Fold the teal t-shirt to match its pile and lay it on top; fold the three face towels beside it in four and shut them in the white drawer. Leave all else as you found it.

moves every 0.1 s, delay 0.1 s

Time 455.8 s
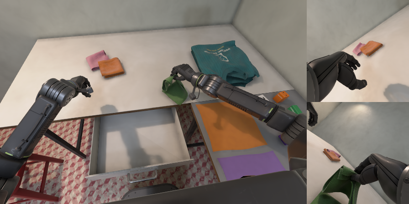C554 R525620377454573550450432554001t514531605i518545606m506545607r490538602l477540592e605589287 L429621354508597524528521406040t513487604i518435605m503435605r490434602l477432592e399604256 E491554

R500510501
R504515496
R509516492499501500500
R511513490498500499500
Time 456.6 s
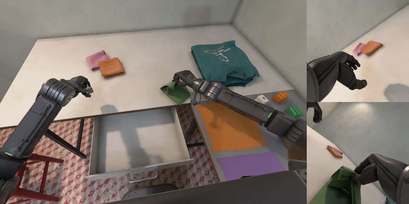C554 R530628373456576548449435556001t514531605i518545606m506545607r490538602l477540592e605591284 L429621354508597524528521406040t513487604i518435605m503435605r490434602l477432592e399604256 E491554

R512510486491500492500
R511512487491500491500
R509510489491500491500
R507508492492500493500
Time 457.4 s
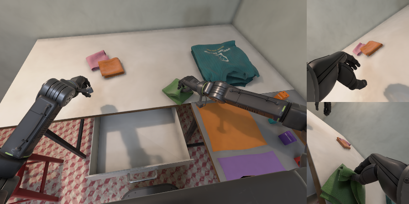C554 R535634367468588535441452565001t514531605i518545606m506545606r490538602l477540592e611580286 L429621354508597524528521406040t513487604i518435605m503435605r490434602l477432592e399604256 E491554

hold
hold
R501503496498500498500
R503507494496499496500
R504509493495499495500
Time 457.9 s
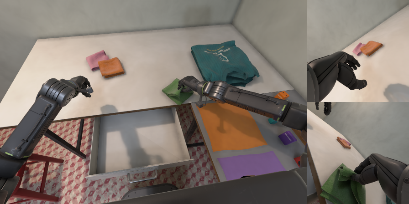C554 R536634367468589534441453566001t514531605i518545606m506545606r490538602l477540592e611579286 L429621354508597524528521406040t513487604i518435605m503435605r490434602l477432592e399604256 E491554

R505510493495500494500
R506511493495500494500
R506510493495500494500
R504507494496500496500
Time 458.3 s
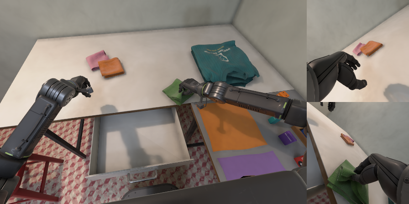C554 R537638365474592529438461568001t514531605i518545606m505545606r490538602l477540592e611577288 L429621354508597524528521406040t513487604i518435605m503435605r490434602l477432592e399604256 E491554

hold
hold
hold
R501498498
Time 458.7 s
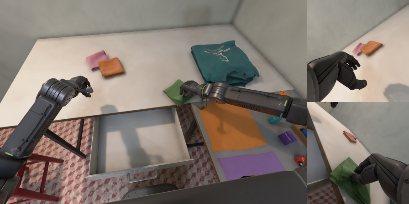C554 R539640364477594525436466569001t514531605i518544606m505545606r490538602l477540592e611575289 L429621354508597524528521406040t513487604i518435605m503435605r490434602l477432592e399604256 E491554

R502496497t501521490i499491496m498497497r499508501l498506501
R503493496t499498498i500509500m498513500r498519502l496517502
R503490496t498480500i500523499m498523500r499528501l500527500
R503488495t499475500m500520499r501520500l501521500
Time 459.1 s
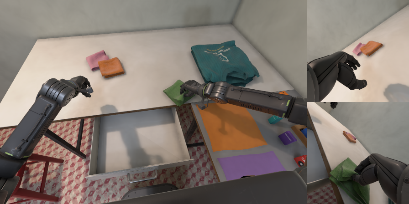C554 R539639363477594525436466569007t514531604i517549606m504552606r488551604l474551594e612574288 L429621354508597524528521406040t513487604i518435605m503435605r490434602l477432592e399604256 E491554

R503488495499500500500i500518499m500512499r502510498l502513499
R502487495t500492499i500507499m500506499r501507498l501507498
R501487496t500499500i500503500m500503500e504487501
R501487496
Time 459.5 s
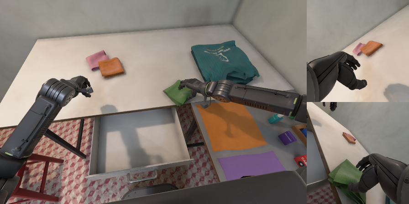C554 R540635362477594525436466569048t513508604i518570605m503569605r489568602l477570592e614571287 L429621354508597524528521406040t513487604i518435605m503435605r490434602l477432592e399604256 E491554

R501487497r500501500
R501488497l500501500
R500490498
hold
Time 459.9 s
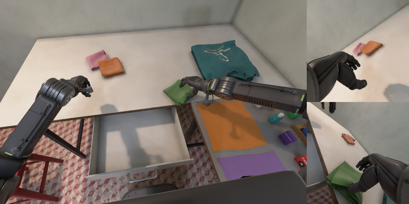C554 R541630361477594525436466569048t513509605i518570605m503570605r489570602l477572591e615567287 L429620354508597524528521406040t513487604i518435605m503435605r490434602l477432592e399603256 E491554

hold
hold
R500499499
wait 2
R505501503497501498500
